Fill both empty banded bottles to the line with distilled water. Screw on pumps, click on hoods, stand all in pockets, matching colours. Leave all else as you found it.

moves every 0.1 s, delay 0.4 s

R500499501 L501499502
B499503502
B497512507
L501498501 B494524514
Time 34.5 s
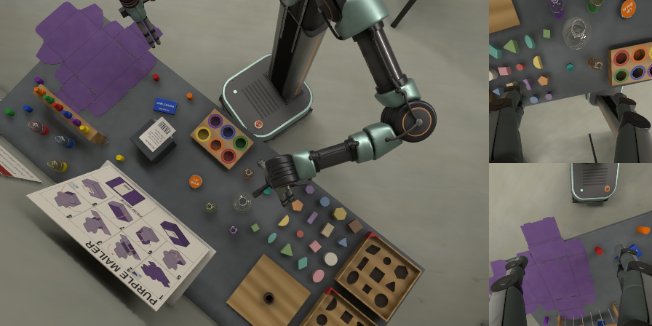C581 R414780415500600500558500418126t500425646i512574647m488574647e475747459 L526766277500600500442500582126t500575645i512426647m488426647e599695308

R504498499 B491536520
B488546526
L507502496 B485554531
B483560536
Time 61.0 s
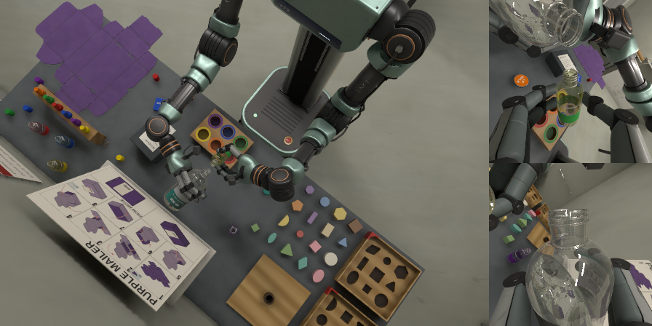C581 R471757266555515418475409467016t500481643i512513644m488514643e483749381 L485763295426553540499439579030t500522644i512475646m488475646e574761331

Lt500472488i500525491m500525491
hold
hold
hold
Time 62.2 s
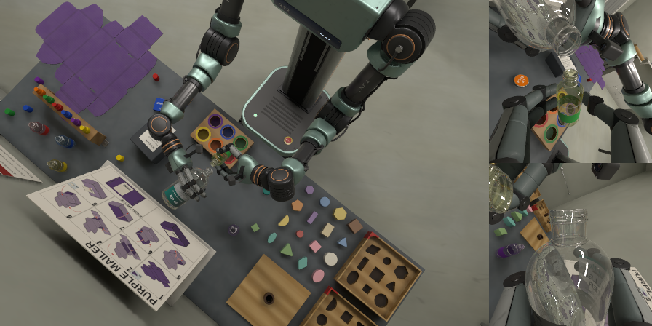C581 R471756266554510416483404478014t500481643i512513644m488513643e484750383 L485763295426553540499439579030t500523644i512476646m488475646e574761331

R502498504497495499500 L502498500496503495500
R502499504497495499500 L502498500496503495500
R502499504497495499500t500514495i500494499m500498499 L502498499496503496500
R502498504496495500500 L502498500496503496500
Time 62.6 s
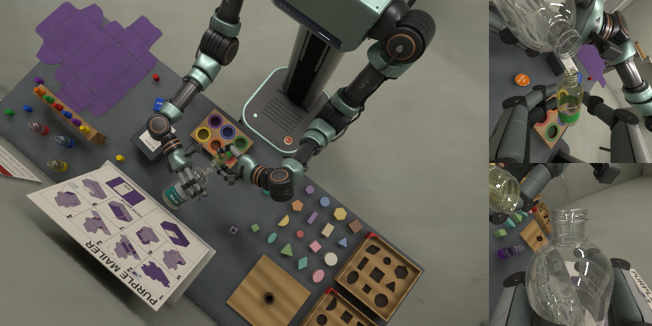C581 R472756267557508418482404479014t500481643i512512644m488513643e483750382 L485763295428557540498441580030t500523644i512476646m488475646e573760330

R503499505496496501500 L502498500497502497500
R503500505497498502500 L502499501498501498500
R503501504498499502500i500492498
R503500503
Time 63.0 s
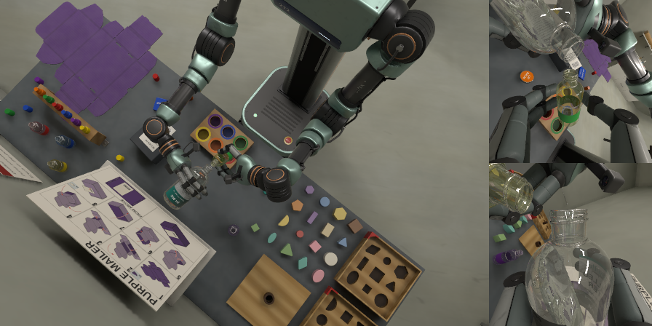C581 R473756268562503422482403482014t500482643i512512644m488513643e480747381 L486763294434563540498445584030t500523644i512476646m488475646e570759328

hold
R501499501500500501500t500516494i500488496m500493498
hold
hold
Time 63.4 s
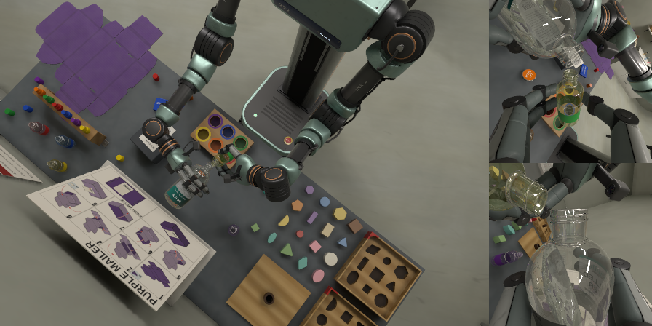C581 R473757270564501423484402485014t500482643i512512644m488513643e480747381 L486763294435565540498447585030t500523644i512476646m488475646e569758328

hold
hold
hold
hold
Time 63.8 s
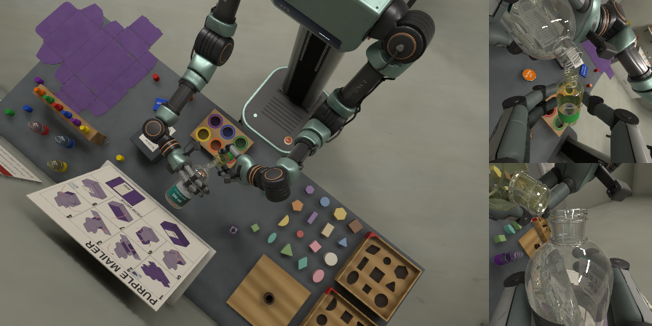C581 R473757269564501423484402485012t500481643i512510643m488510643e480747381 L486763294435565540498447585030t500523644i512476646m488475646e569758328

R501498502
hold
hold
hold
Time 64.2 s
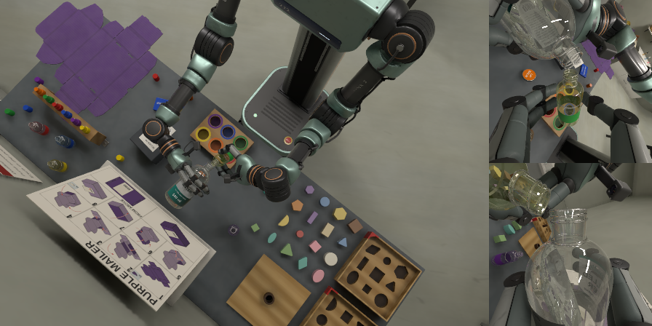C581 R473757269564501423484402485012t500481643i512510643m488510643e480747381 L486763294435565540498447585030t500523644i512476646m488475646e569758328

hold
Lt500473489i500525490m500525490
hold
hold
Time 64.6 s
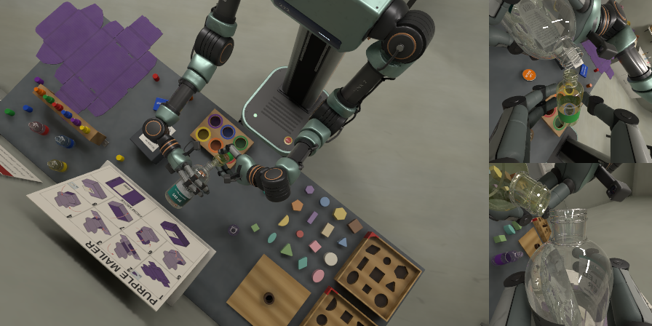C581 R473757270564501423484402485012t500481643i512510643m488510643e480747381 L486763294435565540498447585030t500523644i512476646m488475646e569758328

hold
hold
hold
hold
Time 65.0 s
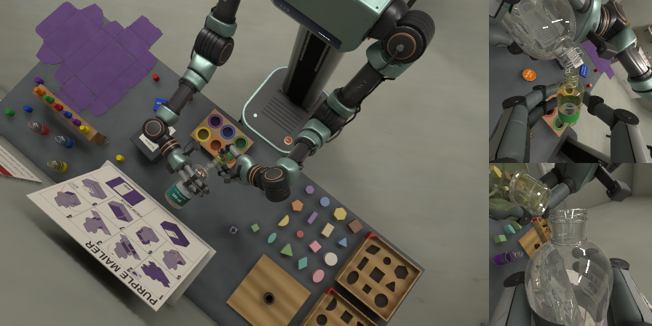C581 R473757270564501423484402485012t500481643i512510643m488510643e480747381 L486763294435565540498447585030t500523645i512476646m488476646e569758328

hold
hold
R501497501499500501500
R501497501499500502500
